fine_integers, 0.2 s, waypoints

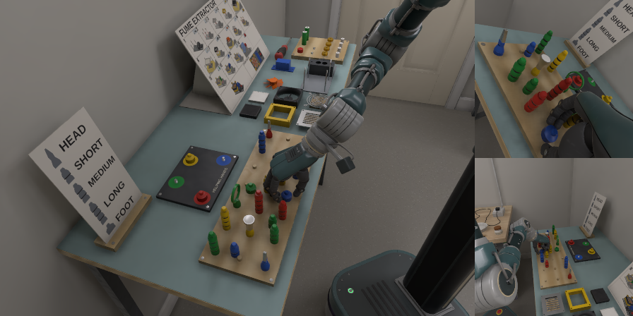R 374 -174 847, 0 -1 -100, 97 -24 0, 28, tips 15 25 124, 24 68 125, 7 69 126, -10 40 66, -22 39 59. Base. Camera 639 293 1487, -22 -69 -69, -93 36 -7
37410,-17365,84692,24677,19299,-112,2844,1462,2485,12444,2407,6789,12511,661,6869,12570,-985,4002,6603,-2152,3950,5917,0,0,0

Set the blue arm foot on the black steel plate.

37376,-17325,84702,24675,19292,-90,2731,1512,2634,12444,2422,6760,12503,662,6670,12521,-1010,4061,6555,-2126,3944,5857,-5,-9,-2
